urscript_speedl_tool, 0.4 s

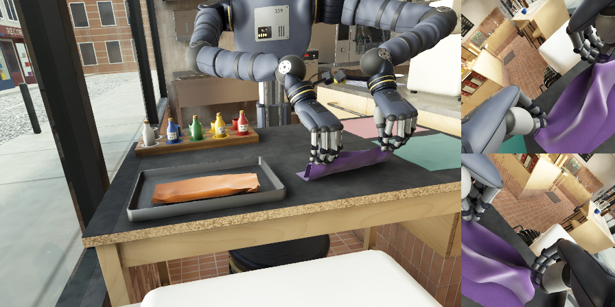R 202 247 612, 1 100 -2, 44 -2 -90, 0, tips 15 43 123, 21 56 125, 4 55 125, -12 52 122, -28 54 110. L 367 247 663, 1 100 -2, -7 2 100, 0, tips 15 -39 126, 22 -51 126, 3 -50 125, -13 -47 122, -28 -49 109. Base. Camera 311, -2 34 94, 100 7 0

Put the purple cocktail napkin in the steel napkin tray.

speedl(in_tool([0.001, -0.039, -0.067, 0.01, -0.01, 0.04]), a=5) # right
rq_move(255) # right
set_thumb([0.000, 0.000, 0.000]) # right
set_index([0.000, 0.000, 0.000]) # right
set_middle([0.000, 0.000, 0.000]) # right
set_ring([0.000, 0.000, 0.000]) # right
set_little([0.000, 0.000, 0.000]) # right
speedl(in_tool([0.011, 0.030, -0.068, 0.00, 0.00, 0.03]), a=5) # left
rq_move(255) # left
set_thumb([0.000, 0.000, 0.000]) # left
set_index([0.000, 0.000, 0.000]) # left
set_middle([0.000, 0.000, 0.000]) # left
set_ring([0.000, 0.000, 0.000]) # left
set_little([0.000, 0.000, 0.000]) # left
set_base([0.000, 0.000, 0.000])
